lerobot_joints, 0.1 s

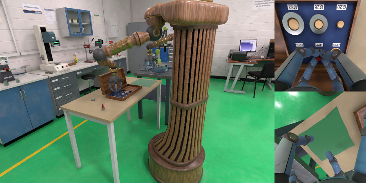R joints 47 90 -111 106 84 -70 25, 647 -232 200, 0 -1 -100, 82 58 0, 60, tips 0 -40 179, 146 0 157, 0 40 179, -146 0 158. L joints 64 74 -116 105 66 -70 27, 583 338 58, 0 0 -100, -93 38 0, 12, tips 0 10 178, 15 0 175, 0 -22 178, -16 0 175. Torso joints 466. Base. Camera -815 1125 641, 74 -57 -35, -62 -78 -4
{"right_j1.pos": 47.4, "right_j2.pos": 90.2, "right_j3.pos": -110.7, "right_j4.pos": 106.2, "right_j5.pos": 83.8, "right_j6.pos": -70.3, "right_j7.pos": 24.8, "right_grip.pos": 31, "right_thumb_x.pos": 0.0, "right_thumb_y.pos": -39.8, "right_thumb_z.pos": 178.9, "right_index_x.pos": 146.2, "right_index_y.pos": 0.0, "right_index_z.pos": 157.2, "right_middle_x.pos": 0.5, "right_middle_y.pos": 39.7, "right_middle_z.pos": 178.6, "right_ring_x.pos": -145.8, "right_ring_y.pos": 0.0, "right_ring_z.pos": 157.8, "left_j1.pos": 63.8, "left_j2.pos": 73.6, "left_j3.pos": -116.4, "left_j4.pos": 105.1, "left_j5.pos": 65.8, "left_j6.pos": -69.9, "left_j7.pos": 27.4, "left_grip.pos": 6, "left_thumb_x.pos": 0.0, "left_thumb_y.pos": 9.6, "left_thumb_z.pos": 178.3, "left_index_x.pos": 15.2, "left_index_y.pos": -0.4, "left_index_z.pos": 175.0, "left_middle_x.pos": -0.4, "left_middle_y.pos": -22.1, "left_middle_z.pos": 177.9, "left_ring_x.pos": -16.0, "left_ring_y.pos": 0.2, "left_ring_z.pos": 175.1, "t1.pos": 465.5, "forward.pos": 0.0, "left.pos": 0.0, "turn_left.pos": 0.0}

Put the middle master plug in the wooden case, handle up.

{"right_j1.pos": 47.4, "right_j2.pos": 90.2, "right_j3.pos": -110.7, "right_j4.pos": 106.2, "right_j5.pos": 83.7, "right_j6.pos": -70.3, "right_j7.pos": 24.8, "right_grip.pos": 31, "right_thumb_x.pos": 0.0, "right_thumb_y.pos": -39.9, "right_thumb_z.pos": 178.9, "right_index_x.pos": 146.7, "right_index_y.pos": 0.0, "right_index_z.pos": 157.1, "right_middle_x.pos": 0.5, "right_middle_y.pos": 39.8, "right_middle_z.pos": 178.6, "right_ring_x.pos": -144.9, "right_ring_y.pos": 0.0, "right_ring_z.pos": 158.5, "left_j1.pos": 63.8, "left_j2.pos": 73.6, "left_j3.pos": -116.4, "left_j4.pos": 105.1, "left_j5.pos": 65.8, "left_j6.pos": -69.9, "left_j7.pos": 27.4, "left_grip.pos": 9, "left_thumb_x.pos": 0.0, "left_thumb_y.pos": 12.6, "left_thumb_z.pos": 178.3, "left_index_x.pos": 17.0, "left_index_y.pos": -0.4, "left_index_z.pos": 174.7, "left_middle_x.pos": -0.4, "left_middle_y.pos": -24.1, "left_middle_z.pos": 177.6, "left_ring_x.pos": -17.9, "left_ring_y.pos": 0.2, "left_ring_z.pos": 174.8, "t1.pos": 465.6, "forward.pos": 0.0, "left.pos": 0.0, "turn_left.pos": 0.0}
